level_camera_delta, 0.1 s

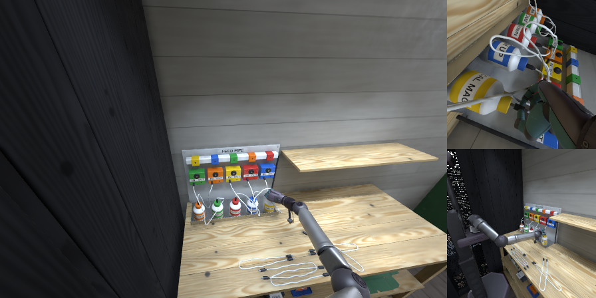R 327 755 765, 11 34 93, -99 -3 13, 1, tips 17 35 107, 19 57 110, 7 45 62, -10 44 56, -22 42 51. Base. Camera 926, 0 47 88, 100 0 0

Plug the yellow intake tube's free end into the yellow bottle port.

R501503499500500501499t502513493i503485491m500500500r500500500l500500500
